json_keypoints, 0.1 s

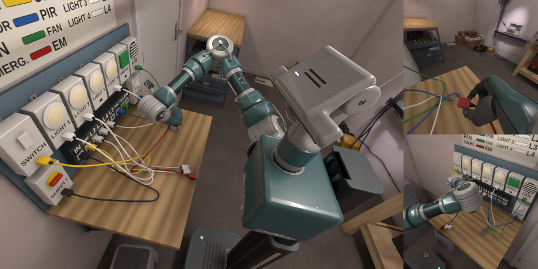R 435 -295 175, 34 -38 -86, -79 -61 -3, 8, tips 15 30 124, 17 62 126, 7 44 63, -10 42 57, -22 41 52. Base. Camera 253 312 738, 3 -71 -71, -97 -19 15
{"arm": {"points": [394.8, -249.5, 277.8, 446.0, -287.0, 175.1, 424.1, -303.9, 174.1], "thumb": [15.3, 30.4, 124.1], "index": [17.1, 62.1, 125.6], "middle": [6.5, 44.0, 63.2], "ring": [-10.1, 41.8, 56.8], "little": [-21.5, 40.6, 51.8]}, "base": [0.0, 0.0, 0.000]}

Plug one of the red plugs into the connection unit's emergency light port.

{"arm": {"points": [396.8, -305.6, 290.9, 464.4, -328.7, 193.9, 453.2, -345.2, 192.2], "thumb": [18.2, 59.1, 112.3], "index": [20.4, 33.8, 112.6], "ring": [-9.8, 41.5, 56.9], "little": [-21.1, 40.5, 51.8]}, "base": [0.0, 0.1, 0.000]}
